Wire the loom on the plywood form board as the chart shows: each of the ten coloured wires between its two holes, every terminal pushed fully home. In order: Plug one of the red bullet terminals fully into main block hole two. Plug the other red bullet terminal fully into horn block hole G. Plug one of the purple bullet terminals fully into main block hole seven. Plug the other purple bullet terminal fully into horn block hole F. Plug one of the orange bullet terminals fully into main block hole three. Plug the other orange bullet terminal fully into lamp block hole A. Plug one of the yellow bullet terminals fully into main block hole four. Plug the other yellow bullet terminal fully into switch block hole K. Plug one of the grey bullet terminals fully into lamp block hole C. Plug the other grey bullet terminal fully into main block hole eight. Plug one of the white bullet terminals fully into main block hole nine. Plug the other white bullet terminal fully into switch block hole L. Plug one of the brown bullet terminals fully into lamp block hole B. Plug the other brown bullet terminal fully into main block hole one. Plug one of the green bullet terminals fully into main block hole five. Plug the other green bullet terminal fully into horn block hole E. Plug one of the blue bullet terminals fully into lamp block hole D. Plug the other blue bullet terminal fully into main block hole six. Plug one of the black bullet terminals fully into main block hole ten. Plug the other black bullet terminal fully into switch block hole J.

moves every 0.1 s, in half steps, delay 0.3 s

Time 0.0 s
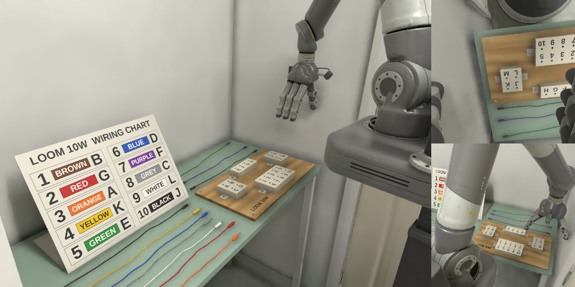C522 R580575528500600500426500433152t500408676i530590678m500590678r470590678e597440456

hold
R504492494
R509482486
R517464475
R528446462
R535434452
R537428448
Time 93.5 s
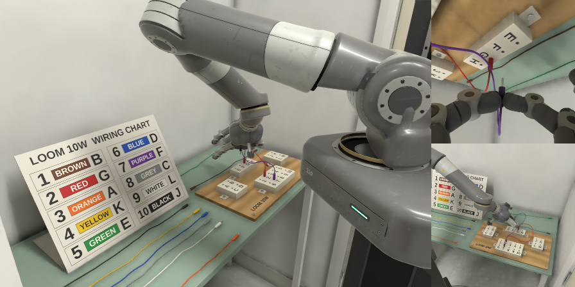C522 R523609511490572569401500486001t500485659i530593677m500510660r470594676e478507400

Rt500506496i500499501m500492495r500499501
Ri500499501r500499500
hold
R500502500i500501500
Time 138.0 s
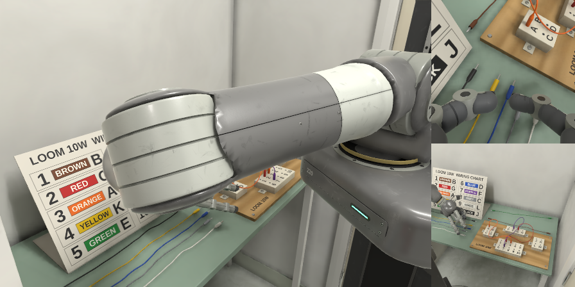C522 R484622442530572562595481477013t500481658i530625657m500517660r470625657e490527314

hold
R502508506
R503516516
R506526528500502500500
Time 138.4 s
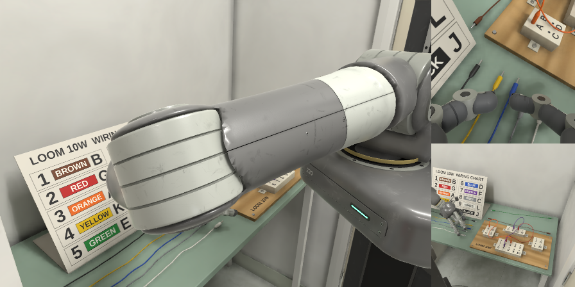C522 R483623441529572563596481478013t500481658i530625657m500517660r470625657e490528314

R508534537
R508536533
R505532522500500500500
R501524510
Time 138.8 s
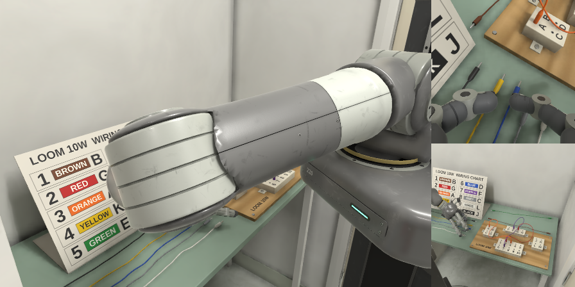C522 R484627445529572563595481477013t500481658i530625657m500517660r470625657e487532319

R502516504
R500510500
hold
R502508500t500499501
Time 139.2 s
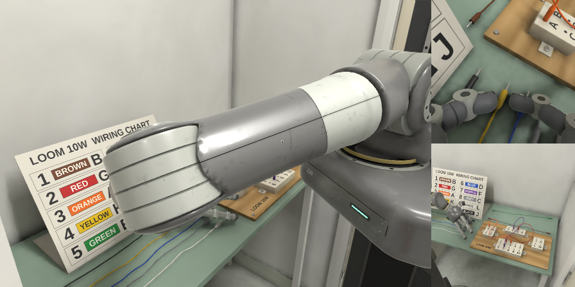C522 R485634450530572563595481477013t500481658i530625657m500517660r470625657e486536323

hold
hold
Rt500504501m500495500
hold
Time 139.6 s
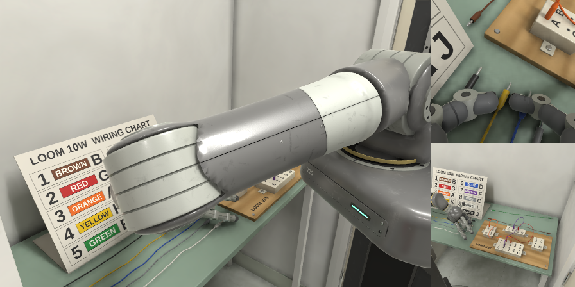C522 R485634450528572563596482477012t500482657i530625657m500517660r470625657e485535323

R502506498500502496500
Rt500504500m500495500
Rm500495500
R504506500t500501500m500500501
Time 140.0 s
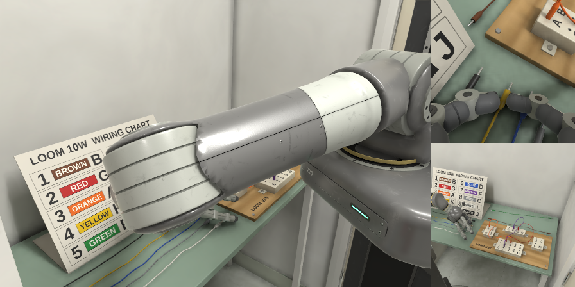C522 R485634450529572563596482476005t500485657i530625657m500513660r470625657e486536323

Rt500502499i500498502m500496497r500499501
Rt500505497i500493506m500491494r500495504
Rt500507495m500487491r500491508
Rt500507496i500492506m500487493
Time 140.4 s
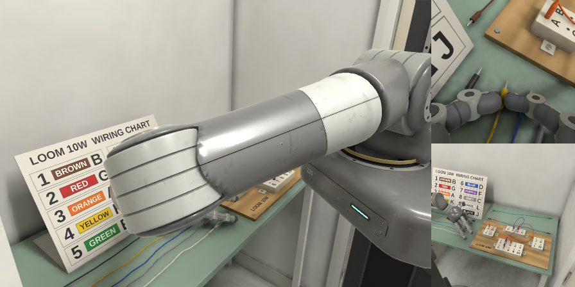C522 R485634450529572563595482476002t500486657i530625657m500511661r470625657e486536323

R504504500t500508496i500492506r500492506
R504500500i500492506r500492506
R504494500i500492505r500492506
R502484500i500492505m500487492r500492505
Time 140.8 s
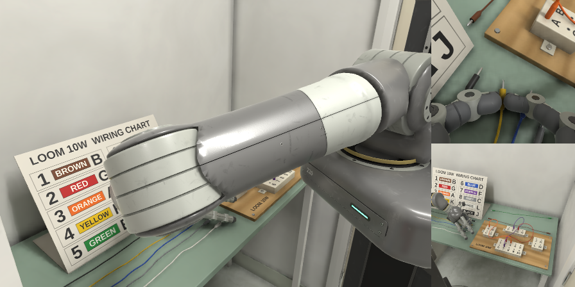C522 R485634450529572563595482476002t500486657i530616664m500511660r470616665e486536323

R500472500t500506497i500492505m500491495r500495503
R500466500t500503498i500492505m500494497
R500468500i500492505r500496502
R498476500i500494503
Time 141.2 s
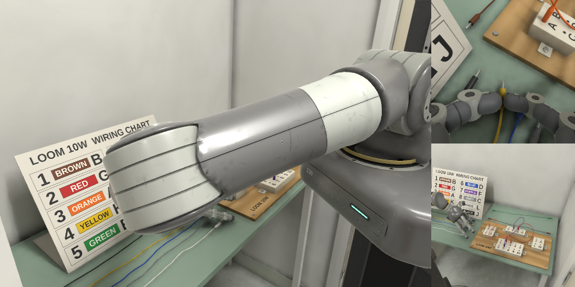C522 R485631450530572563595481476001t500486658i530606671m500511660r470606671e486534322

R498484500r500495502
Rr500496502
Ri500498501r500496502
Ri500497501r500495502
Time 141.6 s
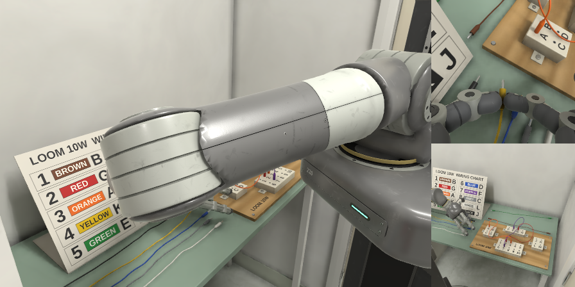C522 R485625450530572563595481476002t500486658i530598675m500511660r470602673e486530321

hold
R504486504494504502500t500504497r500497501
R512460509484514507500m500493496r500498501
R523438519477522511500t500506497m500492496
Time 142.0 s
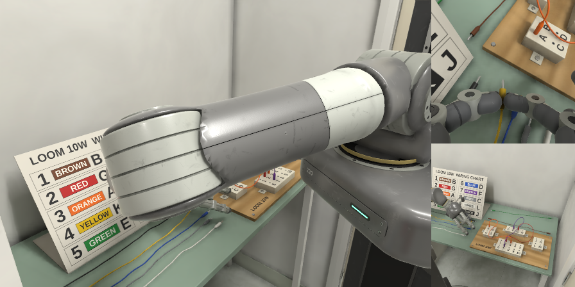C522 R485625450530572563595481476002t500486658i530595676m500511660r470596676e486530321

R532430530475524513500
R542432536475524513500t500505497
R548436543475524513500
R553440545475524515500
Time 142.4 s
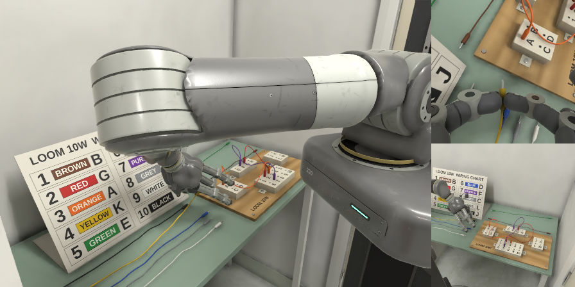C522 R489614453532582547593483466001t500486657i530594676m500511661r470594676e480511334

R555442547477524515500
R557446547479524515500
R557450547479524517500
R557454549479522519500
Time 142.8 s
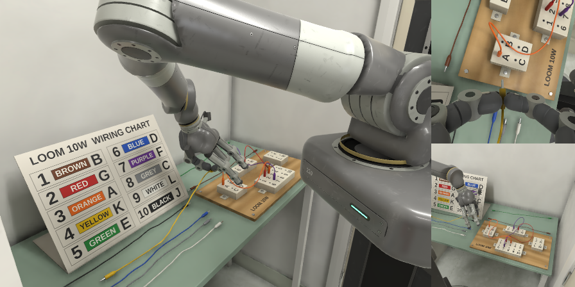C522 R501601462529592526587485453001t500486657i530594676m500511661r470594677e478490357

R561454552479522519500
R563458550481522519500
R563460552481522519500
R563464552481522521500
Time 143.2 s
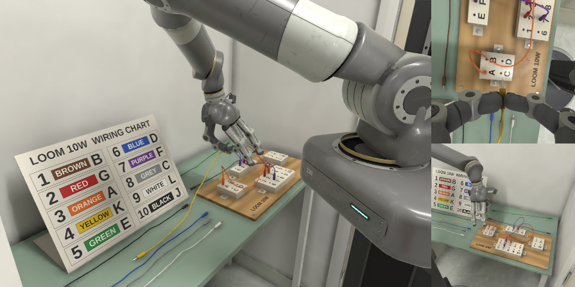C522 R513590473519598506579488440001t500486657i530594676m500511661r470594677e485476383

R565466554483522521500
R567470554485522521500
R569474552485522523500
R571482554485522525500t500505497m500491495e582500603
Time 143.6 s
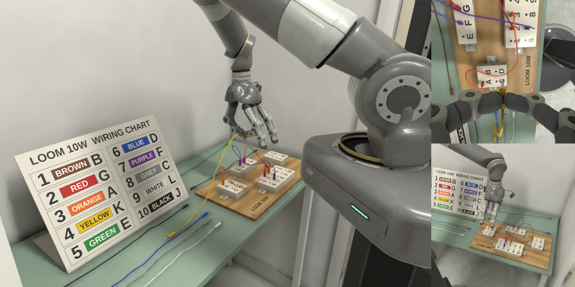C522 R527582484504599490570490429001t500486657i530594676m500511661r470594677e497469407

R571490556487522525500
R571502552487520525500t500506497m500489494
R571514550489520525500t500507496m500488493
R566534544491522525500t500508495m500486492
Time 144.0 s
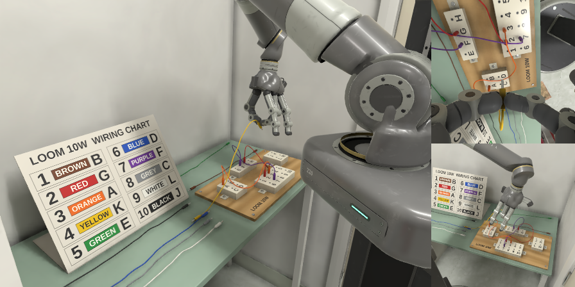C522 R541578496484597479559492419001t500486657i530594676m500511661r470594677e515468429

R554556535491522525500t500509494m500484490
R537574520490520527500t500510494m500483490
R522584505492520528500
R506588494495520526500
